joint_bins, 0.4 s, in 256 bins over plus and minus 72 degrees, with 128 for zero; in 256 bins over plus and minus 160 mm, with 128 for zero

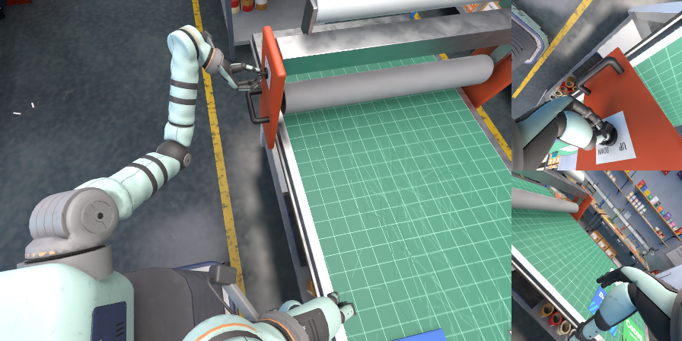R joints 134 41 -82 107 -119 102 -117, 403 35 1207, 0 0 -100, 100 0 0, 81, tips 13 -10 103, 18 89 104, 3 90 105. L joints 29 40 62 92 110 -139 -141, 453 600 1080, 100 0 -1, 1 42 91, 3, tips 16 -32 104, 18 -49 106, 3 -45 104. Torso joints 258. Camera 338 92 1606, 9 38 -92, 98 -19 1

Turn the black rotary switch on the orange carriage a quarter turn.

128 129 128 129 128 128 128 255 128 128 128 128 128 128 128 128 128 121 129 129 134 135 128 132 31 127 139 131 128 119 130 128 123 129 128
